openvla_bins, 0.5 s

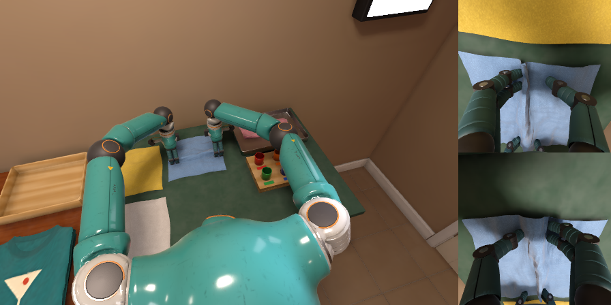R -58 -14 1102, 1 66 75, 28 72 -63, 36, tips 0 -25 145, 12 29 147, -12 27 146. L -245 19 1075, 1 66 75, -27 -72 64, 35, tips 0 26 146, 12 -26 147, -12 -25 147. Base. Camera 1685, -1 -66 -75

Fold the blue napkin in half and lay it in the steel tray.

128 126 130 128 128 128 54 128 128 128 128 128 128 128 127 128 128 128 128 128 128 128 67 128 127 129 128 130 127 128 130 128 128 128 128
